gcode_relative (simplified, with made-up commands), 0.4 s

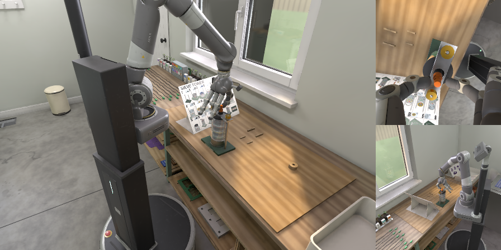R 401 -214 244, 0 0 -100, -100 8 0, 29, tips 0 -27 157, 30 118 163, 0 25 160, -30 122 159. Base. Camera -479 -742 780, 64 55 -53, 65 -76 0

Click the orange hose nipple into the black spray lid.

G91 G1 X-3.4 Y2.6 Z38.3 A0.0 B0.0 C0.0 S28.0
M100 (index) 0.0 1.6 -0.7
